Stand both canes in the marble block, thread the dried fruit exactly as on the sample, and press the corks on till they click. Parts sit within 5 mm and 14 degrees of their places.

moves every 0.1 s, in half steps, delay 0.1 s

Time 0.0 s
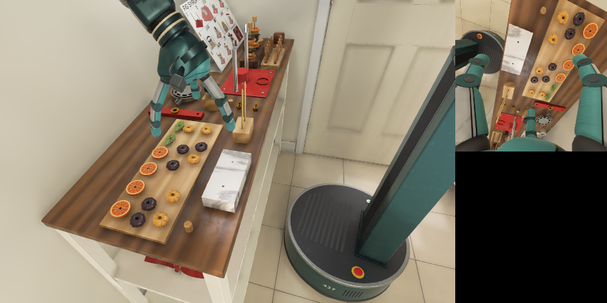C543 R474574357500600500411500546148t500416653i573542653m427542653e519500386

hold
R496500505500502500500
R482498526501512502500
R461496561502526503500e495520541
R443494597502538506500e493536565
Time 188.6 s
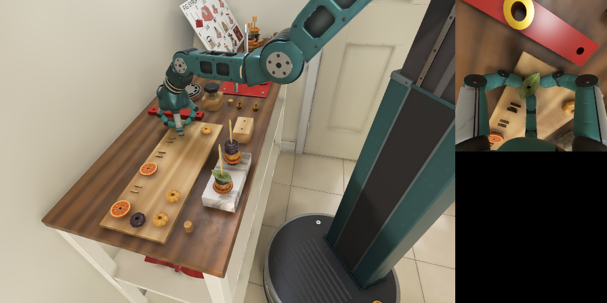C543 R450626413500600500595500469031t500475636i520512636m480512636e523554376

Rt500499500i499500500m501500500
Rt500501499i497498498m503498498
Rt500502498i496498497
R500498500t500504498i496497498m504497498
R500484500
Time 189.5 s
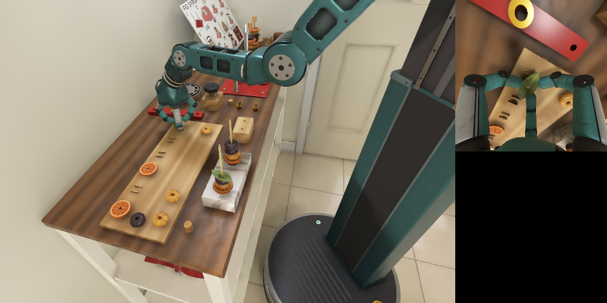C543 R451617411499600500596501473028t500475636i518510636m482510636e527557373

R544442435499470498500
R551442427499466498500
R552442426499464498500
R551442425499464498500
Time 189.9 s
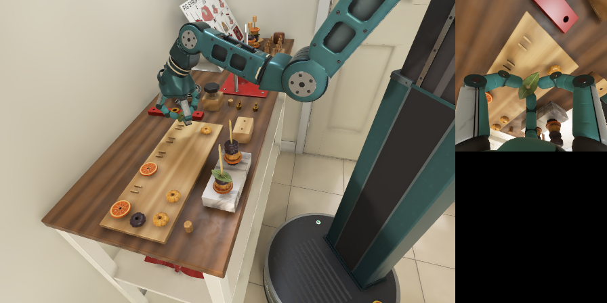C543 R461604397499600501600501495028t500475636i518510636m482510636e537563366

R551442425499464498500
R551444425499464498500
R549444426499464498500i498497499m502497499
R546448431499466498500i498497499m502497499
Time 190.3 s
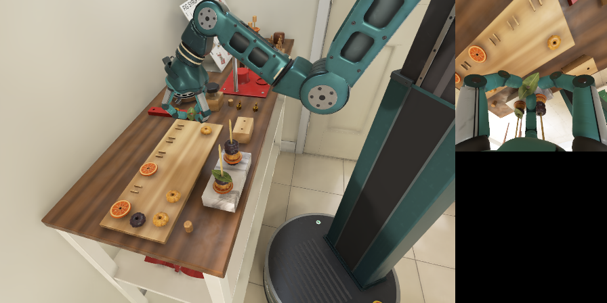C543 R471592381499600501598501521028t500475636i518510636m482510636e543566361

R540456440499472498500i498497499m502497499
R528468457499480498500i498497498m502497498
R516480475498488497500i498497498m502497498
R508490487498494497500t500504498i498497498m502497498
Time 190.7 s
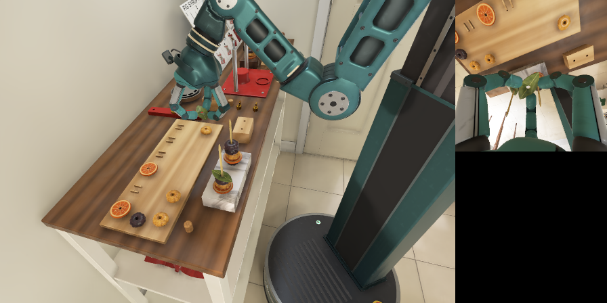C543 R479583369499600501592501539028t500475636i518510636m482510636e545566359

R502496493499496498500i498497499m502497499
R500498497i498497499m501497499
Rt500503499i499497499m501497499
Ri498497499m502497499
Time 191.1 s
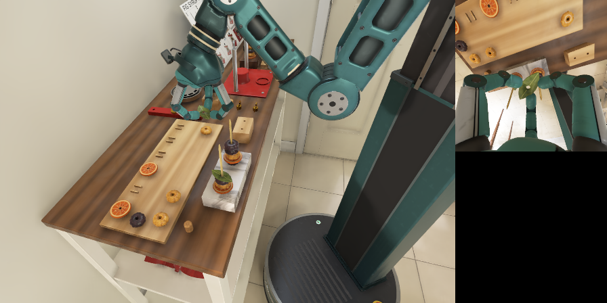C543 R479582368500600500591500541028t500476636i518510636m482510636e544566359

Ri498497499m502497499
R500500500t500504498i498497498m501497498
Ri498497498m501497498
Ri499497498m501497498
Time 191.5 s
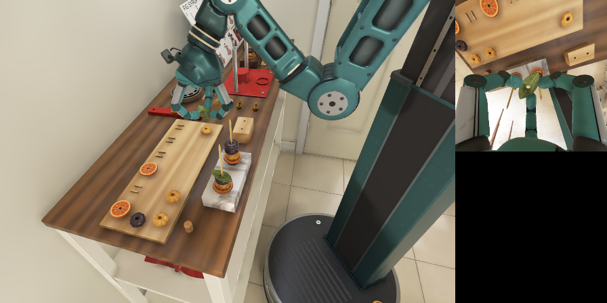C543 R479582368500600500591500541028t500476636i518510636m482510636e544566359

Ri499497499m501497499
R502500499i499497499m501497499
R512500499i499497499m501497499
R525500496i498497498m501497499
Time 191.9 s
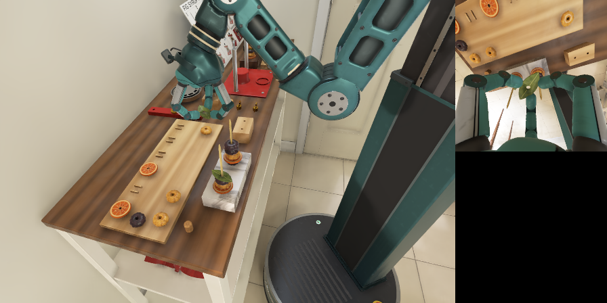C543 R480582368500600500591500541028t500476636i518511636m482511636e545566359

R539500496i498497498m501497499
R550500493i498497498m501497499
R550502493i499497499m501497499
R542504496i499497499m501497499
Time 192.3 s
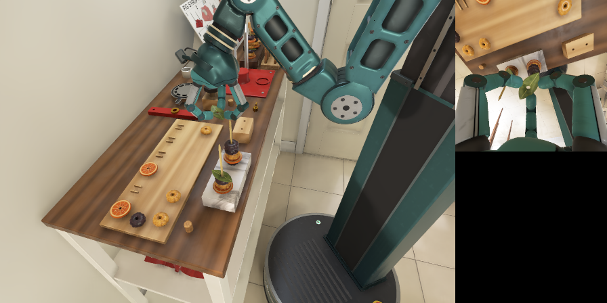C543 R490583366500600500591500541028t500476636i518510635m482511636e553568356

R528508497i499497499m501497499
R514512499i499497499m501497499
R506518501i499497499m501497499
R503522500i499497499m501497499
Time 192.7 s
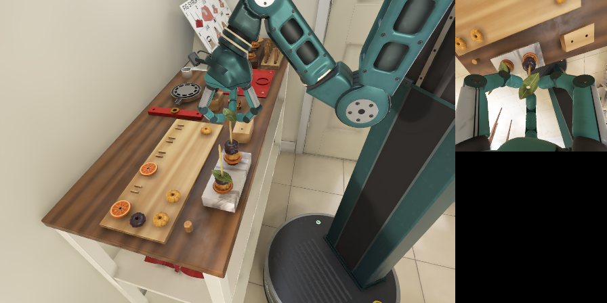C543 R494585366500600500591500541028t500476636i518511636m482511636e558569355

R502524499i499497499m501497499
R500526500i499497499m501497499
R500528500500494500500i499497499m501497499
R497528500500488500500i499497499m501497499
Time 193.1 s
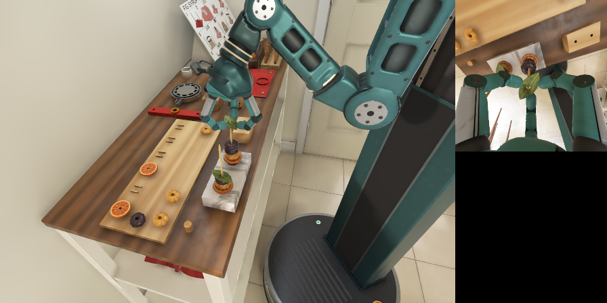C543 R494591366500600500590500543028t500476636i518511636m482511636e561569353

R497526500500480500500i499497499m501497499
R498526501500472503500i499497499m501497499
R500526500500466503500i499497499m501497499
R500526500500466500500i499497499m501497499
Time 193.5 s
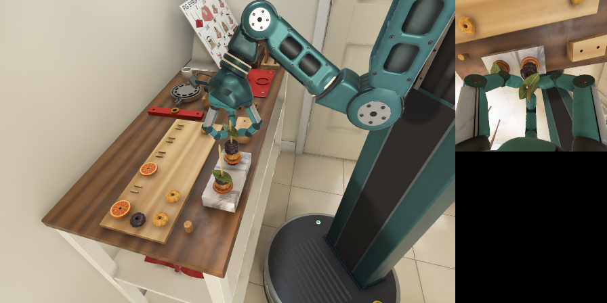C543 R494597366499600500580501560028t500476636i518511636m482511636e562569353

R500524500500468500500i499497499m501497499
R498522501500472500500i499497499m501497499
R498516501500480500500i499497499m501497499
R500510500500486500500i499497499m501497499
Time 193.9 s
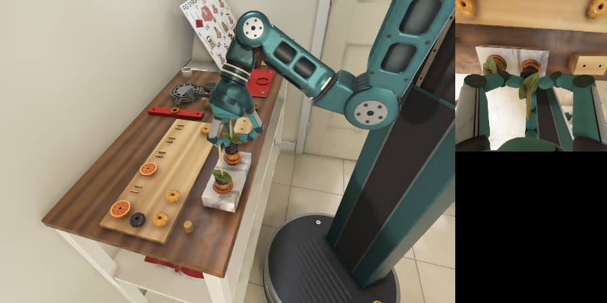C543 R494601366499600500567500575028t500476636i518511636m482511636e561569354

R500504500500492500500i499497499m501497499
Ri499497499m501497499
Ri498497499m501497499
Ri498497499m501497499
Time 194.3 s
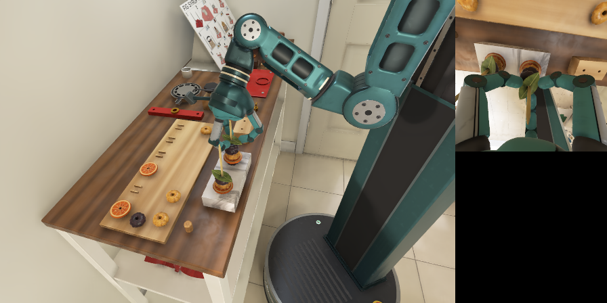C543 R494602366499600500564500577028t500476636i518511636m482511636e561569354

Rt500503499i499497499m501497499
Rt500501500i500499500m500499500
Rt500499500i501500500m499500500
R500498500t500499500i501501500m499501500
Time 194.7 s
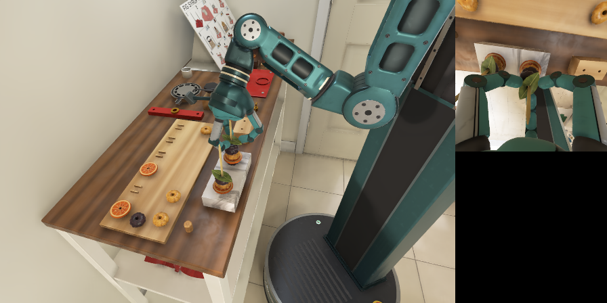C543 R494602366499600500564500577029t500475636i519511636m481511636e561569354

R500494500t500498500i502501500m498501500
R500482500t500498500i502501500m498501500
R500470500500502500500t500494500i506503500m494503500
R500460500500512500500t500494500i506504500m493504500
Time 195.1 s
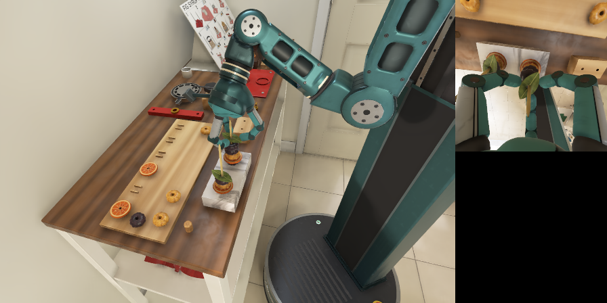C543 R494598366499600500564501577035t500472636i521512636m479512636e559569355

R500450500500524500500t500496500
R500444500500532500500t500499500i503502500
R500440500499536498500
R500444500499534498500
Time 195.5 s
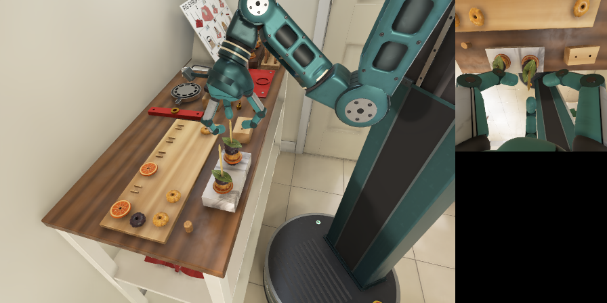C543 R494586366500600500579501561046t500468636i527515636m473516636e556569356

R500452500500530500500
R500464500500522500500
R500474500500514500500
hold
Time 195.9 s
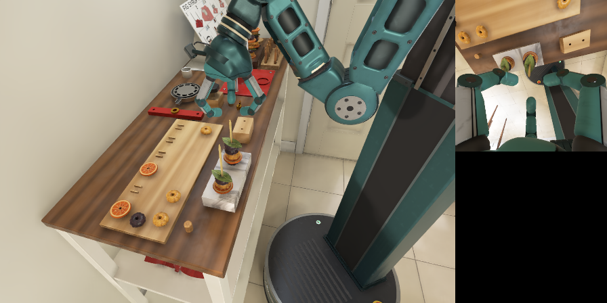C543 R494578366499600500589501546046t500468636i527516636m473516636e552568357

hold
R500500500
hold
Rm500500501
Rt500494506i506503506m495503506
Rt500481514i520511515m481511515
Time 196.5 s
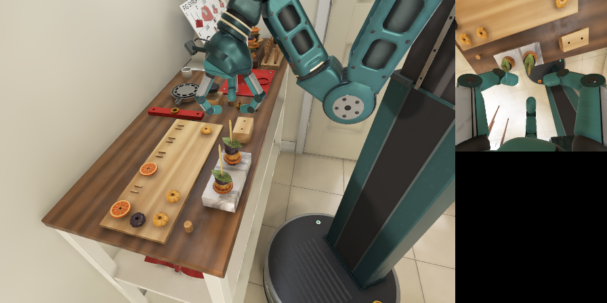C543 R494578366499600500589501546048t500467638i528516637m472516638e552568357

Rt500462516i531518516m469518516
R500500500500502500500t500461511i536521511m464521511
Rt500466502i525514503
Ri517510499m483510499
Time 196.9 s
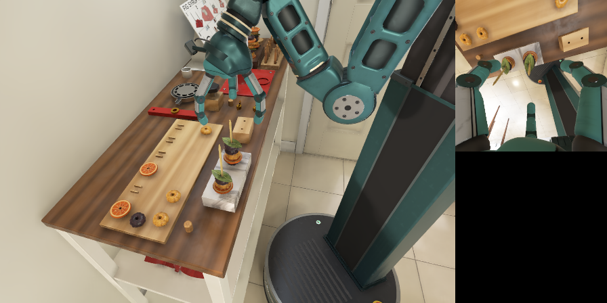C543 R494578366499600500589501545135t500424654i565538654m434538654e552568357

hold
Rt500498500
hold
hold
R486500491500496500500t500506500i498499500m502499500
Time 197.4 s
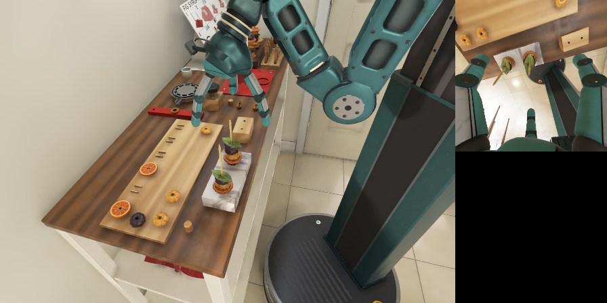C543 R494578366499600500589501545148t500416653i573542653m427542653e552568357

R470500480500490500500t500512500i493496500m507496500
R452500469500486500500t500512500i490494500m510494500
R440500460500484500500t500509499i491495499m509495499
R432500456500482500500t500506499i491495499m508495499
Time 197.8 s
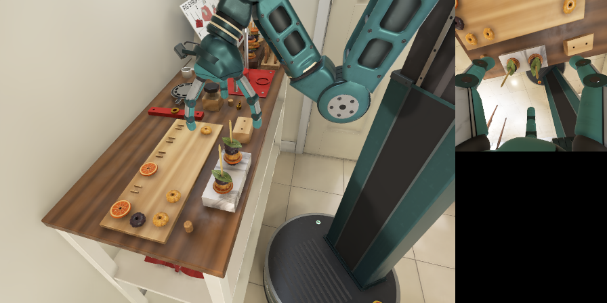C543 R486578361500600500586500552131t500428653i565537653m435537653e545566357

R431500454500480500500t500504500i490494500m509495500
R431500454500480500500t500504500i489494500m510494500
R433502453500482503500t500505500i489494500m510494500
R435512456500486503500t500507500i490494500m510494500
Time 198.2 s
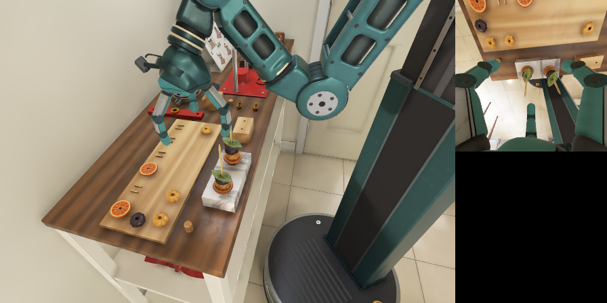C543 R471578352501600500577499564110t500434652i553531652m446531653e533563356

R439526458498488501500t500508500i489494500m510494500
R451546467498486501500t500508500i489494500m510494500
R465564476498488501500t500508500i490494500m510494500
R480576487498490501500t500508500i496498500m509495500
